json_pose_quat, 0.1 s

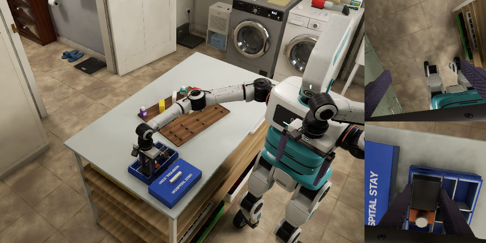R 583 -459 64, 0 0 -100, 18 -98 0, 48. L 412 156 483, 0 0 -100, 0 -100 0, 128. Base. Camera 1139 378 1259, -51 -55 -66, -74 67 1
{"right": {"position": [0.583, -0.459, 0.064], "rotation": [0.000, -0.996, -0.090, 0.001], "gripper": 0.048}, "left": {"position": [0.412, 0.156, 0.483], "rotation": [0.000, 1.000, 0.001, 0.000], "gripper": 0.128}, "base": [0.000, 0.000, 0.000]}

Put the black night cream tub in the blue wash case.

{"right": {"position": [0.583, -0.459, 0.059], "rotation": [0.000, -0.996, -0.089, 0.000], "gripper": 0.038}}
